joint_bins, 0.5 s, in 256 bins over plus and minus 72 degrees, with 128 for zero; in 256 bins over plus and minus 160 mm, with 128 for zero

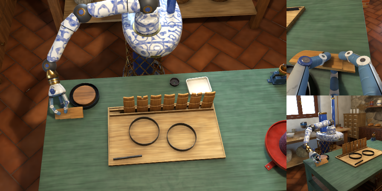R joints 92 92 51 59 4 43 24, 473 -482 35, 79 20 -58, -15 -85 -51, 21, tips 0 -18 147, 17 10 147, -16 9 147. Torso joints 583. Base. Camera 1311 -118 1442, -54 4 -84, 8 100 0

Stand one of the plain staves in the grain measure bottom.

128 128 128 128 128 128 128 18 128 134 128 122 124 128 126 130 128 128 128 128 128
